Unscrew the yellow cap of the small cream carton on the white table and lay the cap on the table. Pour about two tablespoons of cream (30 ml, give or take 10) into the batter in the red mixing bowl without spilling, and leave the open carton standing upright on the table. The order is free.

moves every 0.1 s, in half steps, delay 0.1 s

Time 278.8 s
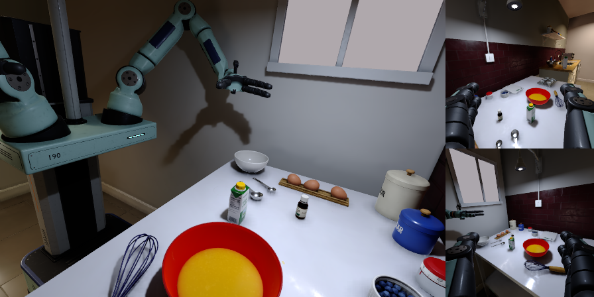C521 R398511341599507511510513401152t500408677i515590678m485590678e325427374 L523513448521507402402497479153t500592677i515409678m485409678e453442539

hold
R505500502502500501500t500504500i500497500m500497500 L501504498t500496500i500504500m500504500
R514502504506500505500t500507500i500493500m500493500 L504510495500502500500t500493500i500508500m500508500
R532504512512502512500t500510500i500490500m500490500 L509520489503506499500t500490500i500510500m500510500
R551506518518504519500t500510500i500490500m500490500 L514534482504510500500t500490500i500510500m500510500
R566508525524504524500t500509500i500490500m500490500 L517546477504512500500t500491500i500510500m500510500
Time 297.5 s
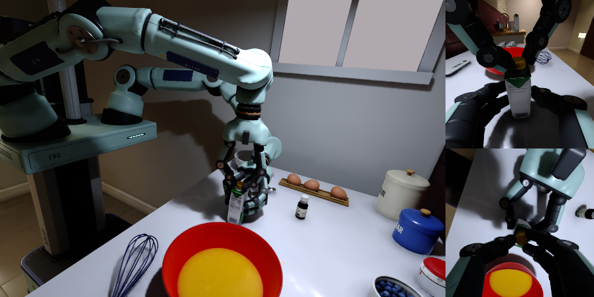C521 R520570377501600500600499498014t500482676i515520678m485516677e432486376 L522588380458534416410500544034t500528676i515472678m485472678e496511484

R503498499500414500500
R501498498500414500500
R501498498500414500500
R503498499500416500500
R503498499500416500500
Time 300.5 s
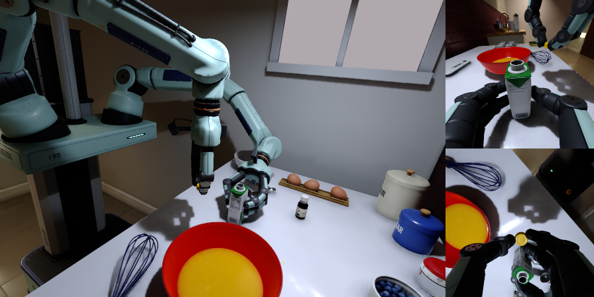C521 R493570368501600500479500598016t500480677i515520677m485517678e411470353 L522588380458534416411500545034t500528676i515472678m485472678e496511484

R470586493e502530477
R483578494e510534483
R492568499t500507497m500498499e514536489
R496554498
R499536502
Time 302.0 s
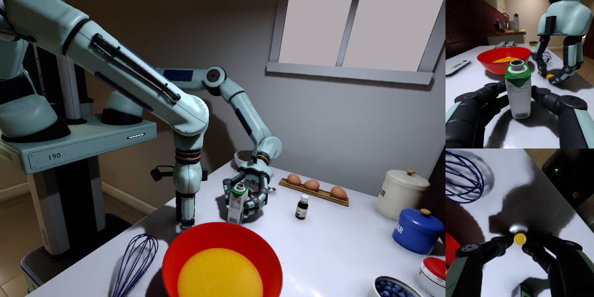C521 R486596366500600500479500598021t500476676i515523677m485515678e412481347 L522588380458534416410500545034t500528676i515472678m485472678e496511484

Rt500493501i500506501m500500499
hold
hold
Rt500499501
Rm500501500
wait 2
R498484499m500516501 L500494500
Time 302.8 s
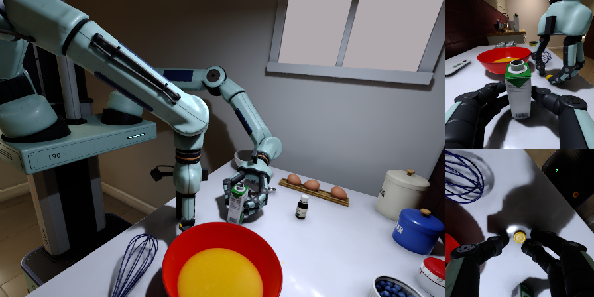C521 R486596366500600500479500598032t500468677i515530678m485514678e412481347 L522588380458534416410500545034t500528676i515472678m485472678e496511484

R497466497t500497500i500504501m500519501 L500488500
R491440491500504491500t500496500m500517500 L498476499
R481422485497508481500i500504500 L499468497
R467414470497512472500 L498456495499496493500
R453418459497514468500 L498448495498492484500
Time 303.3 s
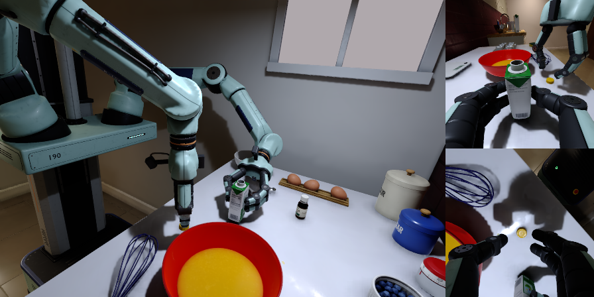C521 R484585364507600499482502598046t500465677i515534678m485533678e405471346 L522584380458534416410500545034t500528676i515472678m485472678e496508484

R440428447498514464500 L498444490498488475500
R434440442497514463500e370428486 L496442485498486471500e482412525
R430454436497514463500e378436498 L496444479498484466500
R431466434498514466500 L496448474498484466500
R441476445499512473500 L497458472498484471500
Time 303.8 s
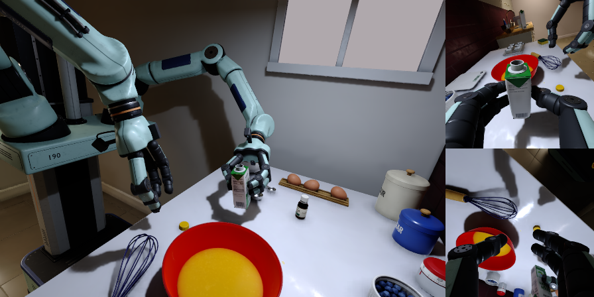C521 R468566348540591492498509600048t500464677i515535678m485534678e368447343 L522569375479540411409524533034t500528676i515472678m485472678e492485491

R453484457499508478500 L498466471496486474500
R465490467499506482500 L500474467498488475500
R472494474499506487500 L498480464498488475500
R480496482500506491500 L496482459496488474500
R488498488498504495500 L498486464497488477500e521546531
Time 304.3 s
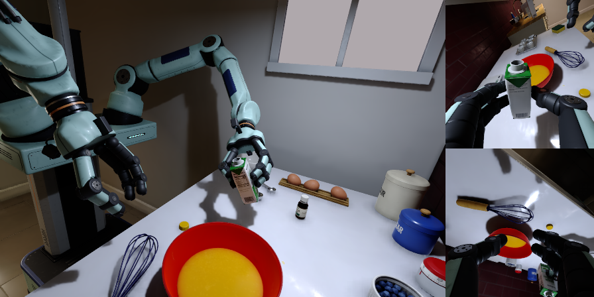C521 R458563339555583488507510599048t500464677i515535678m485534678e357442346 L522562366499541409414547522034t500528676i515472678m485472678e492483496

R496498494 L501492474498490484500e521554531
L497496483499494488500e519550526
L489502484499500493500e503510493
L492500483499498493500e484462458
L503496484498494490500e473442442
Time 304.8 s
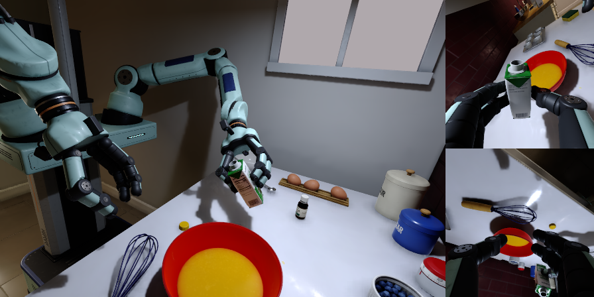C521 R457562338556582487508511599048t500464677i515535678m485534678e355442346 L521561361509540409419556517034t500528676i515472678m485472678e495491500

L507494485499492488500
L507494484499492487500
L501500474498492484500
L497502462499490478500
L497504453499486473500
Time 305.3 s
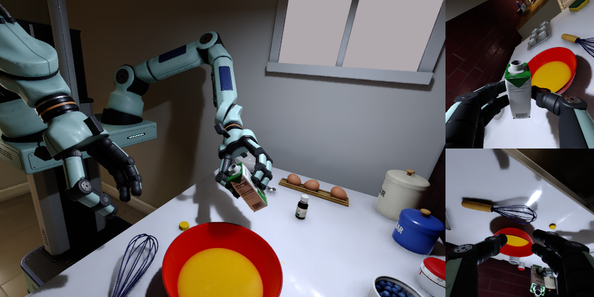C521 R457562338556582487508511599048t500464677i515535678m485534678e356442346 L522560356518537409425565512034t500528676i515472678m485472678e488479485

L500508447497484468500
L498512446497482468500
L498516451499482469500
L496516454498484471500e430510387
L497516457497486472500e414514378
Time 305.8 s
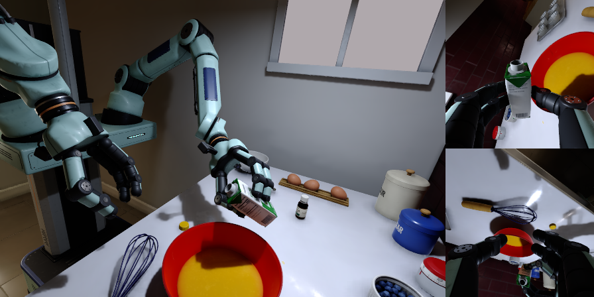C521 R457562337556582487508511599048t500464677i515535678m485534678e356442346 L522563343538528412444583502034t500528676i515472678m485472678e475476458

L495514456498486475500e404522378
L496512459498486475500e405534389
L497514462497488477500e409544404
L499512469497490481500e424546424
L498512475498494484500e443540446
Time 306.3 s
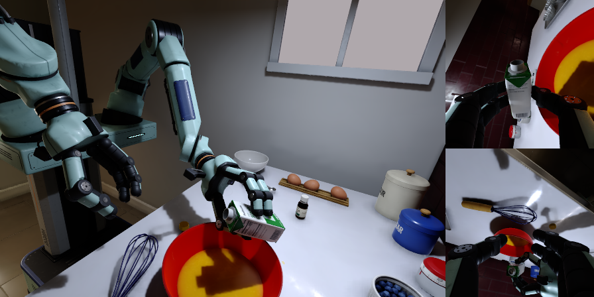C521 R457562337556582487508510599048t500464677i515535678m485534678e355442346 L522566332554514417466594494034t500528676i515472678m485472678e449485427

L497508483499496488500e465532465
L498506490499498493500e482522481
L500504496499500497500e493512492
hold
hold
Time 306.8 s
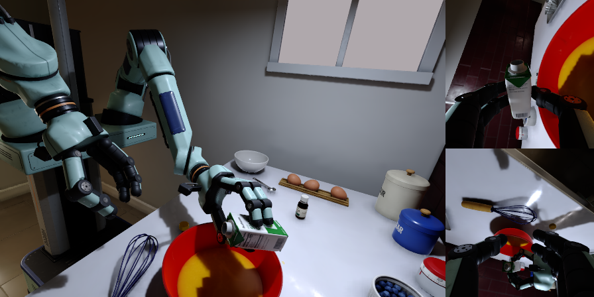C521 R457562337556582487508510599048t500464677i515535678m485534678e355442346 L522568328556510418473596493034t500528676i515472678m485472678e445490422

hold
hold
hold
hold
hold
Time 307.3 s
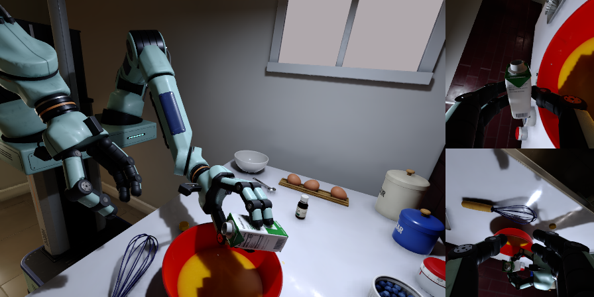C521 R457562337556582487508510599048t500464677i515535678m485534678e355442346 L522568328556509418473596492034t500528676i515472678m485472678e445490422

hold
hold
hold
L499498497500504500500
L501498494500508500500e498508495
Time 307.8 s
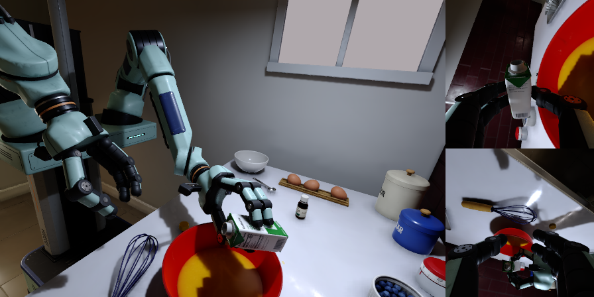C521 R457562337556582487508510599048t500464677i515535678m485534678e355442346 L522568328556510418473596493034t500528676i515472678m485472678e445490422

L503498488500518500500e503512497
L504500486501528498500e524518506
L508500488500534500500
L508500488500538500500
L506496487499538493500
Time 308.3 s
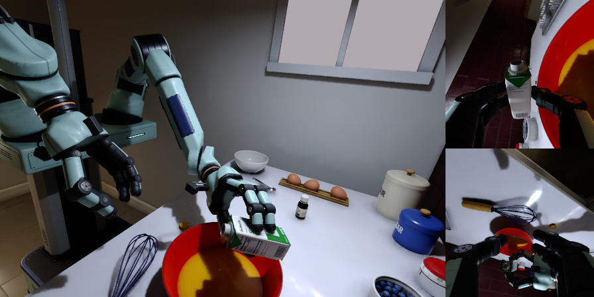C521 R457562337556582487508511599048t500464677i515535678m485534678e356442346 L522568325540510409472596498034t500528676i515472678m485472678e449493424

L503492488498534484500
L502488490497528477500
L501486494495522476500
L500490496496516479500
L499492497496510485500
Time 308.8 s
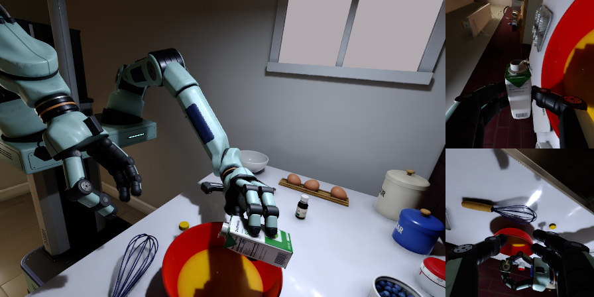C521 R457562337556582487508510599048t500464677i515535678m485534678e356442346 L523566322515505401486599503034t500528676i515472678m485472678e458502427

L498496499497504492500
L500498500
hold
hold
hold
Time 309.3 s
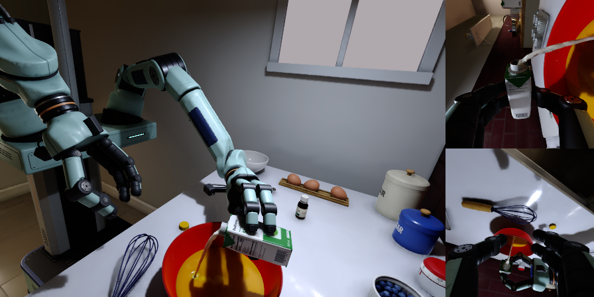C521 R457562337556582487508510599048t500464677i515535678m485534678e356442346 L523565321511502401494600501034t500528676i515472678m485472678e459505427

hold
hold
hold
hold
hold
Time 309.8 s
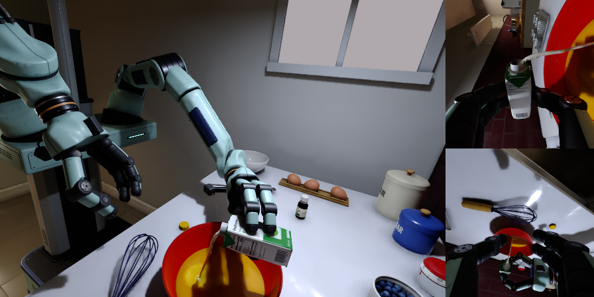C521 R457562337556582487508510599048t500464677i515535678m485534678e356442346 L523565321511502401493600501034t500528676i515472678m485472678e459505427

L500498500504502511500
L502498501507504523500
L502496501512504532500
L501498503515504535500
L500494500514504537500
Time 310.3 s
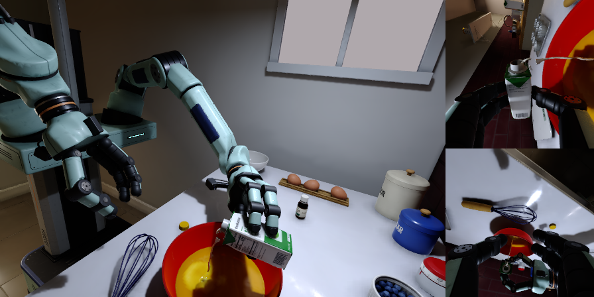C521 R457562337556582487508510599048t500464677i515535678m485534678e356442346 L523565321508508401480598506034t500528676i515472678m485472678e460502429

L502496501514504537500
L501496507514506537500
L502492516514506537500
L502486529514504537500
L501482542512504536500
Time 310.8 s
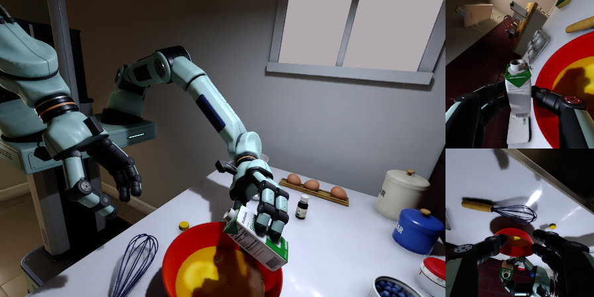C521 R457562337556582487508510599048t500464677i515535678m485534678e356442346 L523564323499522403449584520034t500528676i515472678m485472678e462498432

L501480557512506536500
L501478571514506537500
L503474582514506537500
L498474591514506537500
L499480600513506539500
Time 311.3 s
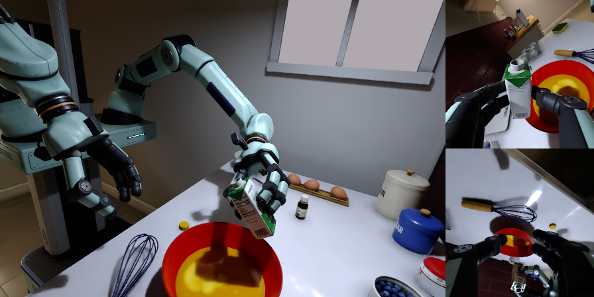C521 R457562337556582487508510599048t500464677i515535678m485534678e356442346 L523559339486532406426560531034t500528676i515472678m485472678e466489439

L501486606513506539500e523474541
L502498608513506539500e528488541
L499512605512508536500e534502542
L499536596512508536500e540524538
L501560581511506534500e542544530
